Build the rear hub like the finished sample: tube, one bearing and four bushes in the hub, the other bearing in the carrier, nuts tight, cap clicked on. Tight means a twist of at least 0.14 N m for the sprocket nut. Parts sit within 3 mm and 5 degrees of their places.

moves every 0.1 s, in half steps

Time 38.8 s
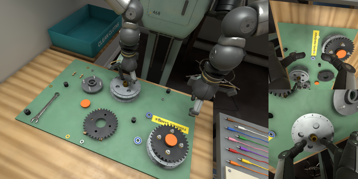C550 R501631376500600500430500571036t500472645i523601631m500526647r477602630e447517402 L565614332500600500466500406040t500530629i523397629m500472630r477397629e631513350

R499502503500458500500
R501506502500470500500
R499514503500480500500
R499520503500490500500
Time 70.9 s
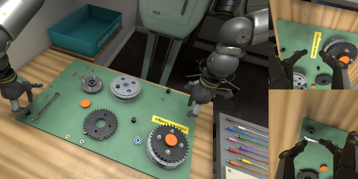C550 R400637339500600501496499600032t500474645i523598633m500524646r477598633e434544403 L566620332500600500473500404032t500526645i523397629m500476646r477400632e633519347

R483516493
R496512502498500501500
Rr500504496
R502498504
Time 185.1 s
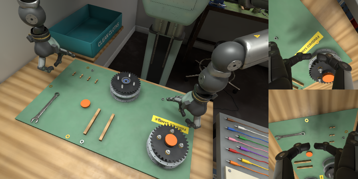C550 R419622379502600499542500591008t500484627i523597634m500509627r477600632e411525448 L563632326499600500535501406011t500518627i523401632m500489627r477400631e629528339

R435488494i500507494m500508504 L517564489499492498500t500501502i500496497m500494503r500498498
R459492498502500504500 L507562497r500499499
R482494500t500499500i500504497 L503550501
Ri500501499 L503536501498500501500
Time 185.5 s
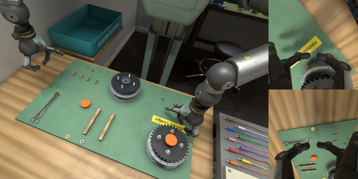C550 R408620378500600500542499591017t500482629i523603629m500517631r477603629e412524447 L565645325500600501539500408016t500518629i523398630m500484630r477398629e627535338

L501518502
L501506502
hold
hold
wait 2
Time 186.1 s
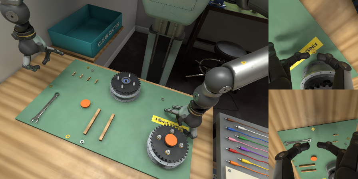C550 R408620378500600500542500591017t500482629i523603629m500517631r477603629e412524447 L565648325500600500539500408017t500518629i523397629m500483630r477397629e627537338

L500510500
L499522498
R501498502 L500524500
L501518502
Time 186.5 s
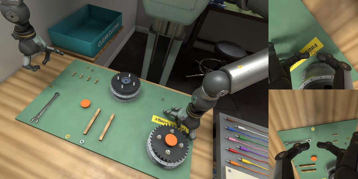C550 R408620378500600500542500591017t500482629i523603629m500517631r477603629e412524447 L565652324500600500539500408017t500518629i523397629m500483630r477397629e625539337

L503510501
hold
Lt500498500m500501500
Lt500495500m500504500
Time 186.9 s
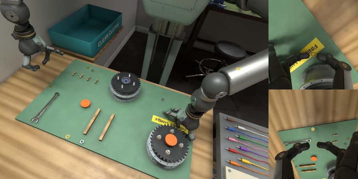C550 R408620378500600500542500591017t500482629i523603629m500517631r477603629e412524447 L565653324500600500539500408017t500518628i523397629m500483630r477397629e625540337

hold
Lm500504501
Lt500497501m500504501
Lt500497501m500504501
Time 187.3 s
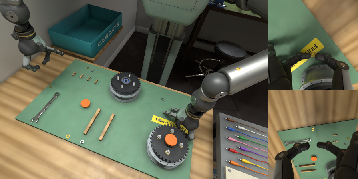C550 R408620378500600500542500591017t500482629i523603629m500517631r477603629e412524447 L565653324500600500539500408009t500514629i523397629m500487630r477397629e625540337

Lt500501499i500501501m500502499r500501501
Lt500499498i500506505m500505497r500505504
Lr500506505
Lt500497499i500506505m500505498r500506505
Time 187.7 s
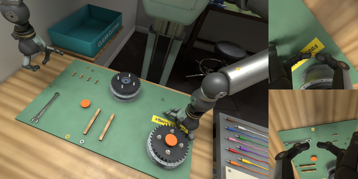C550 R408620378500600500542500591017t500482629i523603629m500517631r477603629e412524447 L565653324500600500539500408009t500514628i523400631m500488630r477400631e625540337

Li500506505r500506505
hold
Li500506505r500506505
R503498501
